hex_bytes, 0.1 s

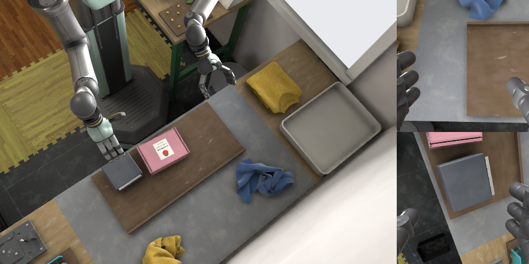R -177 1246 400, 26 94 -21, 41 -31 -86, 99, tips 0 -59 145, 23 58 147, 0 58 147, -23 58 147. L 223 1290 666, 47 66 -58, -82 8 -57, 99, tips 0 59 145, 23 -58 146, 0 -57 147, -23 -58 147. Base. Camera 1484, 10 93 34, 99 -11 0

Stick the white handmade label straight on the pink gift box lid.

done
